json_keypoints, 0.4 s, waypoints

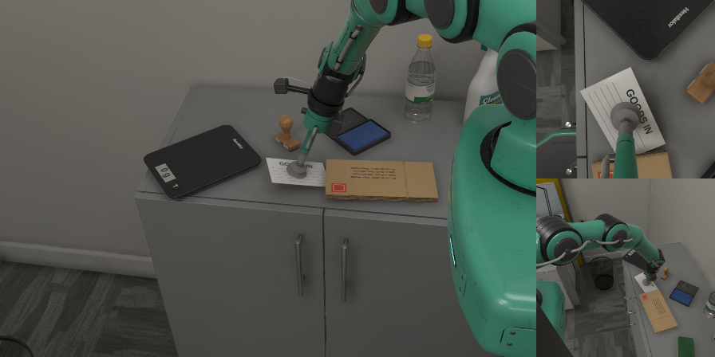R 411 -437 23, 33 5 -94, 0 -100 -6, 0. Camera 219 572 903, 18 -73 -65, -98 -18 -7
{"arm": {"points": [371.6, -443.2, 136.1, 410.6, -426.6, 23.4, 410.7, -446.6, 22.3]}}

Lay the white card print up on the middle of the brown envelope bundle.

{"arm": {"points": [393.0, -441.2, 136.6, 433.6, -424.7, 24.5, 433.6, -444.6, 23.3]}}
